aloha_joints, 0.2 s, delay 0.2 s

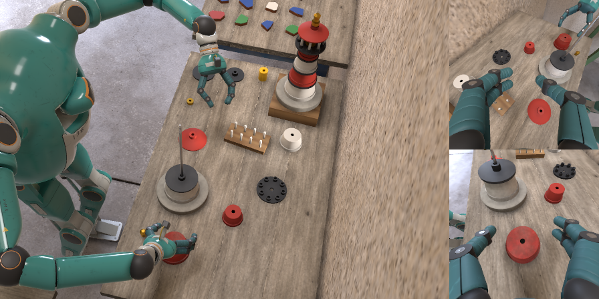R joints 54 74 -57 90 132 -49 11, 498 -234 110, 16 75 -65, 98 -18 3, 95, tips 0 -56 145, 12 56 146, -12 56 146. L joints 51 70 -30 107 -82 53 -113, 528 182 240, 38 -67 -64, -87 -49 0, 37, tips 0 28 145, 12 -27 147, -12 -26 147. Torso joints 469. Base. Camera 730 -881 1504, -9 57 -82, 97 22 4
[0.883, 1.225, -0.525, 1.871, -1.434, 0.929, -1.981, 0.30, 0.000, 0.028, 0.145, 0.012, -0.027, 0.147, -0.012, -0.026, 0.147, 0.944, 1.290, -0.994, 1.569, 2.299, -0.860, 0.190, 0.75, 0.000, -0.056, 0.145, 0.012, 0.056, 0.146, -0.012, 0.056, 0.146, 0.469, 0.000, 0.000, 0.000]

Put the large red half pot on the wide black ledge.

[0.884, 1.228, -0.523, 1.874, -1.434, 0.929, -1.978, 0.30, 0.000, 0.028, 0.146, 0.012, -0.026, 0.147, -0.012, -0.027, 0.147, 0.921, 1.272, -1.018, 1.515, 2.350, -0.880, 0.121, 0.76, 0.000, -0.056, 0.145, 0.012, 0.056, 0.146, -0.012, 0.056, 0.147, 0.468, 0.000, 0.000, 0.000]
